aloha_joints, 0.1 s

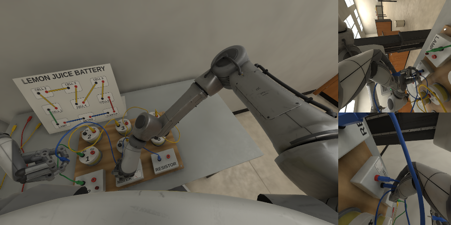R joints 87 12 -115 109 -11 19 6, 219 215 85, -12 74 -67, -99 -16 1, 0, tips 18 41 122, 20 56 122, 7 48 68, -11 46 61. L joints -48 72 28 127 -44 87 12, 218 323 228, 38 -74 -56, 89 46 0, 0, tips 18 -38 122, 19 -60 123, 7 -48 68, -11 -46 61. Torso joints 779. Base. Camera 125 6 618, 59 2 -81, 4 -100 0
[-0.842, 1.251, 0.481, 2.217, -0.760, 1.513, 0.216, 0.00, 0.018, -0.038, 0.122, 0.019, -0.060, 0.123, 0.007, -0.048, 0.068, -0.011, -0.046, 0.061, 1.526, 0.212, -2.002, 1.905, -0.197, 0.337, 0.105, 0.00, 0.018, 0.041, 0.122, 0.020, 0.056, 0.122, 0.007, 0.048, 0.068, -0.011, 0.046, 0.061, 0.779, 0.000, 0.000, 0.000]

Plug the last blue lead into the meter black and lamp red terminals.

[-0.842, 1.253, 0.485, 2.218, -0.757, 1.513, 0.219, 0.00, 0.019, -0.050, 0.118, 0.021, -0.048, 0.117, 0.007, -0.048, 0.068, -0.011, -0.045, 0.061, 1.525, 0.210, -2.012, 1.899, -0.202, 0.340, 0.103, 0.00, 0.018, 0.042, 0.121, 0.019, 0.058, 0.121, 0.007, 0.048, 0.073, -0.011, 0.045, 0.064, 0.778, 0.000, 0.000, 0.000]
